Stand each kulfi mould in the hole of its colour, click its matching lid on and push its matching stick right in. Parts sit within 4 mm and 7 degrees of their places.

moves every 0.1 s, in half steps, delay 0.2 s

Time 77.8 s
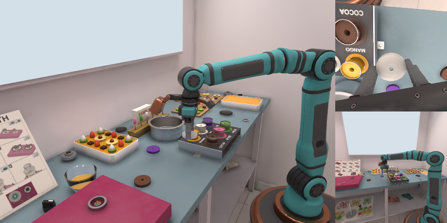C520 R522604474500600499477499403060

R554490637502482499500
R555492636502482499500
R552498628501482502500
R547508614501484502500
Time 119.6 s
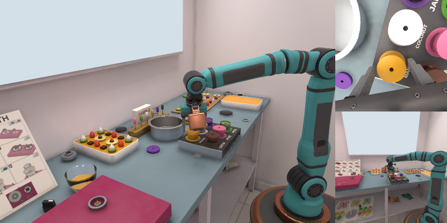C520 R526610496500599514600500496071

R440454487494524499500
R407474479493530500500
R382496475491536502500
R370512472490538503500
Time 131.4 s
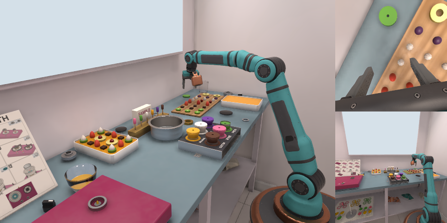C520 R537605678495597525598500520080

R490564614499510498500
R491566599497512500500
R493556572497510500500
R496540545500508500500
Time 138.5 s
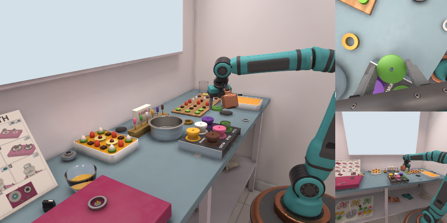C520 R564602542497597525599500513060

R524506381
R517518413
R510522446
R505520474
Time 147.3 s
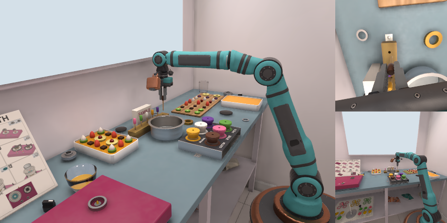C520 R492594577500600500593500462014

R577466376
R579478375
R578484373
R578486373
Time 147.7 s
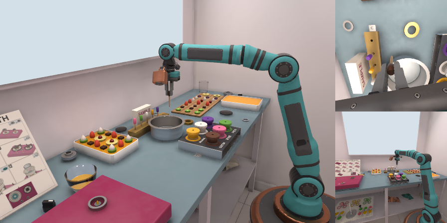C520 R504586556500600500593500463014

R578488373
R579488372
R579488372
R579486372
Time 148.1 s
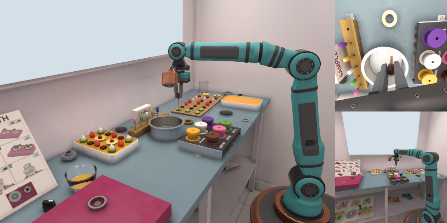C520 R514584537500600500593500463014

R578486373
R578488373
R578488373
R579488372
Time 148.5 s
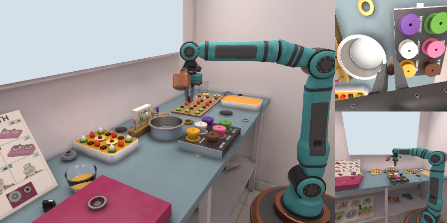C520 R528582514500600500593500462014

R578488373
R572494379
R566504391
R549516422
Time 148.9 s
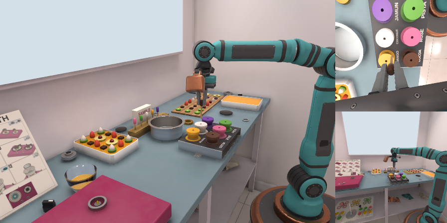C520 R540581493500600500593500463014

R533524451
R515520477
hold
hold
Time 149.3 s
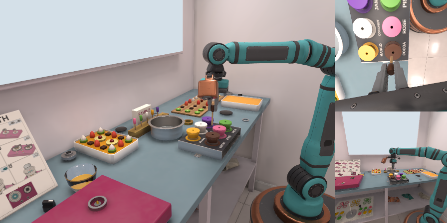C520 R546584483500600500593500463014

R504498499
hold
hold
R502506503
R504514505
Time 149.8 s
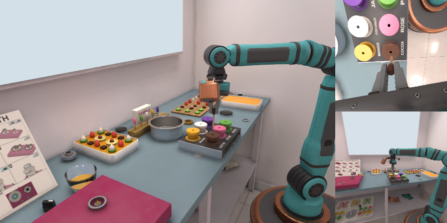C520 R546585482500600500593500463014

R502530506
R502538503
R501540502
R503534500
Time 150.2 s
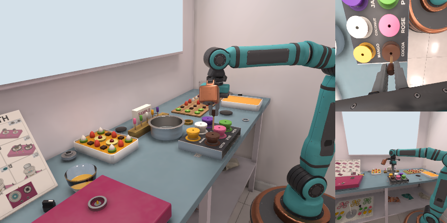C520 R546590483500600500593500462014

R503534500
R503536500
R503546500
R502560499
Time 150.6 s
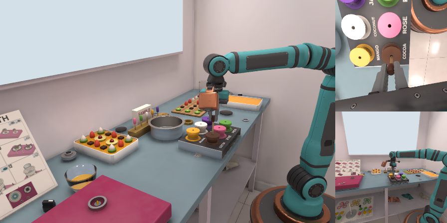C520 R546595483500600500593500462014

R502564499
R502562499
R503550500
R503540500
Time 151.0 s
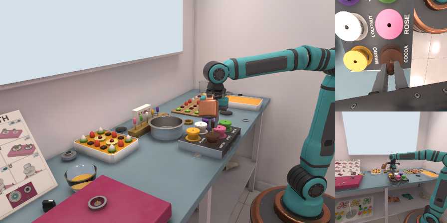C520 R546603483500600499593500462014

R503526500
hold
hold
R503504500
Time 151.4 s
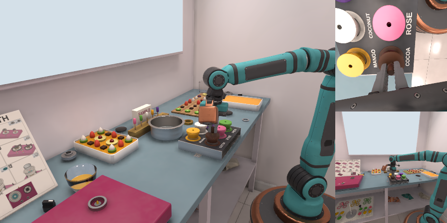C520 R546607483500600500593500462014

R503500500500500500518
R503498500
hold
hold
R504494499
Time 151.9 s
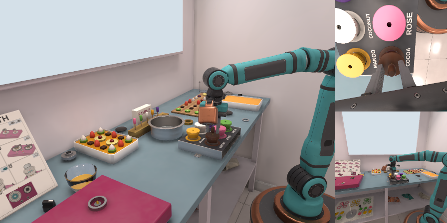C520 R546607483500600500593500462032

R503486500
R503472500
R501448502500498500500
R498430504500496500500
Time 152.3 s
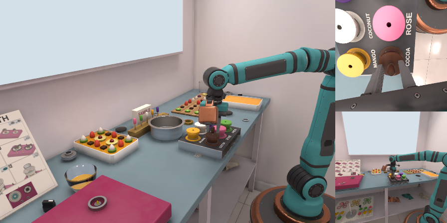C520 R546606483500600500593500462032

R485426523500490500500
R467434547501484502500
R447454574500476500500
R433472594500472500500
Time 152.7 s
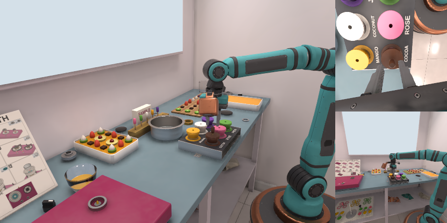C520 R544596485500600500594500466032

R424486606500470500500
R420494611501470502505
R419496612501470502500
R419498612503470500500
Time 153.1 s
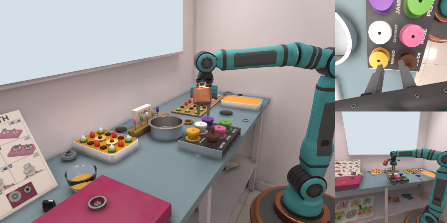C520 R534592500500600499598500480032

R417498613503470500500
R419500612503470500500
R420500614501468502500
R420500614500468500500
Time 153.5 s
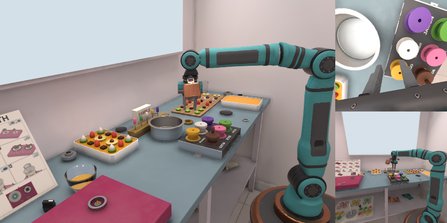C520 R518592520500600500600500499037

R420498614500470500500
R419498612501470502500
R419498612503470500500
R420498611503470500500
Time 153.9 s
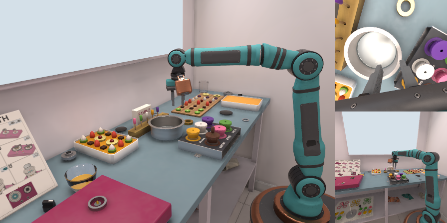C520 R507592537500600499599500515037

R419500612503470500500
R420502611501470502500
R427508603501472502500
R436516592501474502500
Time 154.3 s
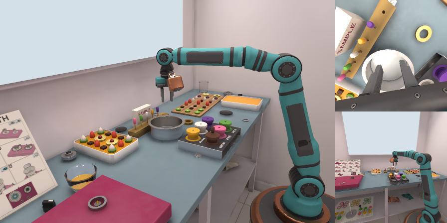C520 R492592557500600500594500534037

R455524563500480500500
R474526539500486500500
R490518517
hold
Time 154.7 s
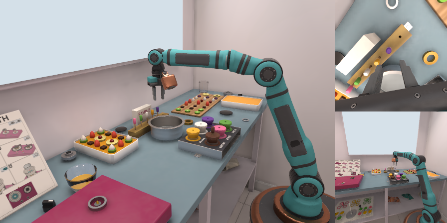C520 R483595569500600499589500545037

hold
hold
hold
hold
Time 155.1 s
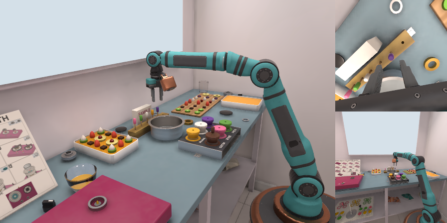C520 R483597570500600500588500547037

R502504499
R502512499
R503524500
R503534500
R504542499
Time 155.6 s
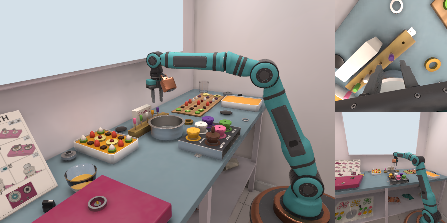C520 R482600570500600500589500547037

R504546499
R503546500
R503544500
R503536500
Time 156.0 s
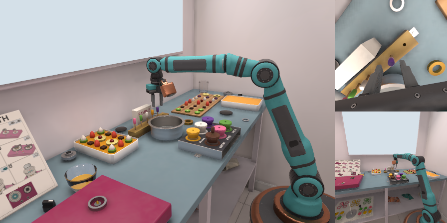C520 R483607570500600500589500547037

R503528498
hold
hold
R503500500
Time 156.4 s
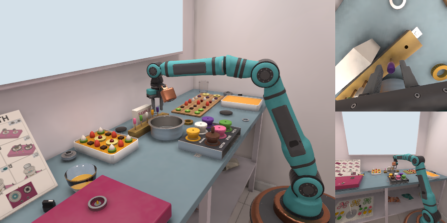C520 R482613570500600500589500547037

R503498500500500500463
hold
hold
hold
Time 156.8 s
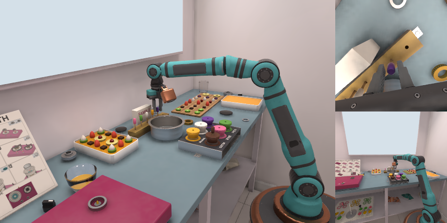C520 R482613570500600500589500547015

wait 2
R503484500
R503468500
R503438500
R508416497
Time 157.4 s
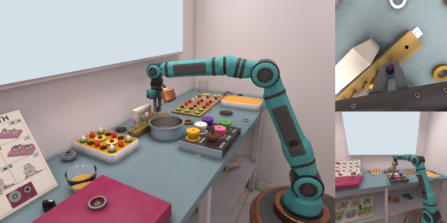C520 R482611570500600500589500547014

R527404485
R553408471
R584422453
R606440439
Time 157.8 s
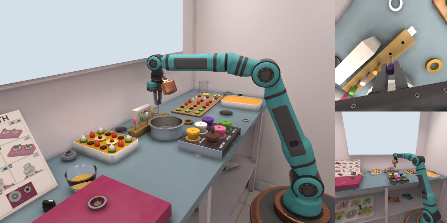C520 R487596568500600500589500547014

R621456431
R625466427
R628470428500500500500
R628472428
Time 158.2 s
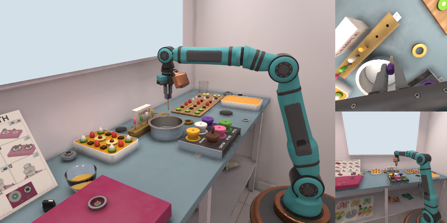C520 R505589556500600500588500547014

R628472428
R628472428
R628470428
R628472428
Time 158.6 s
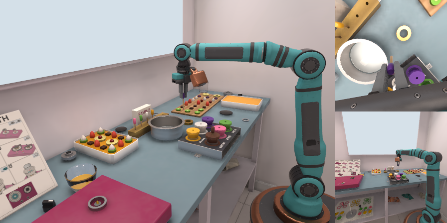C520 R523586546499600500588500547014

R621480431
R610492436
R581506455
R551516472
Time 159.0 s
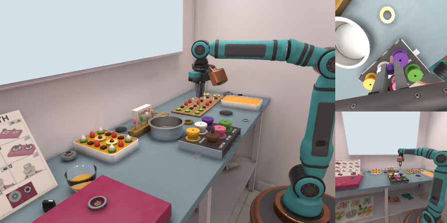C520 R544583533499600500588500547014

R525516487
hold
hold
hold
